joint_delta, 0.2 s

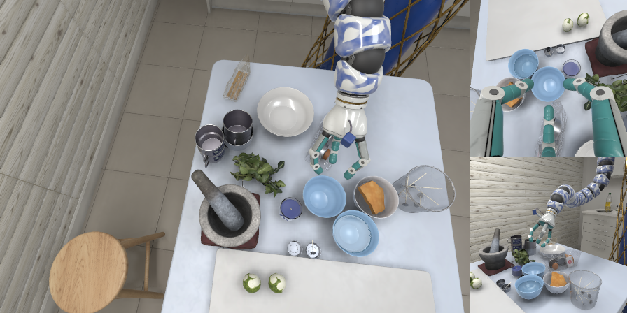R joints -67 5 24 25 34 -25 157, 597 348 178, 40 46 -79, 20 -89 -42, 55, tips 0 -36 146, 31 18 147, -31 18 147. Torso joints 732. Camera 884 370 761, -19 -29 -94, -80 60 -2

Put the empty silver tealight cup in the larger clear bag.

R490529488461515517463501t500499500i501500500m500500500
